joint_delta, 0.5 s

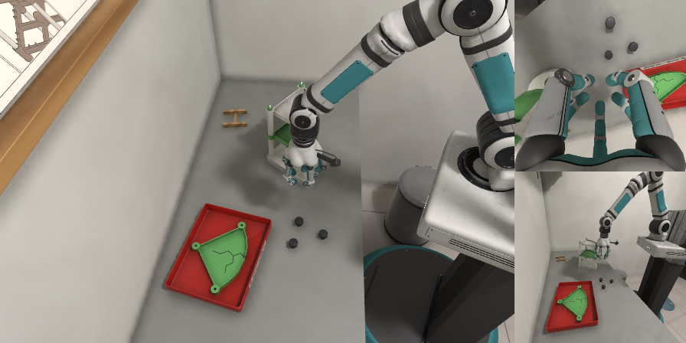R joints -15 25 118 -1 37 -15, 503 114 223, 0 -1 -100, 87 50 -1, 40, tips 0 -28 147, 26 -8 147, 16 23 146, -17 23 147, -27 -9 146. Torso joints 706. Base. Camera 233 787 1110, 34 -54 -77, -88 -48 -5

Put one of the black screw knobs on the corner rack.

R467662476505359528501t500500501i499500499m500500500r499500499l500500499 B500500500
